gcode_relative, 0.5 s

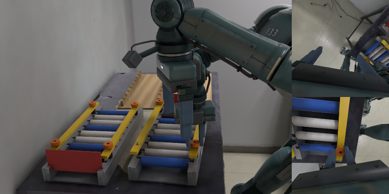R 335 157 100, 0 0 -100, -97 -24 0, 27. L 355 459 310, -1 0 -100, 35 -93 0, 110. Base. Camera 294 1087 590, 18 -92 -35, -98 -17 -6

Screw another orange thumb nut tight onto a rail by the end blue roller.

T1 G91 G1 X0.5 Y-0.1 Z-1.0 A0.1 B0.1 C35.7 S42.2
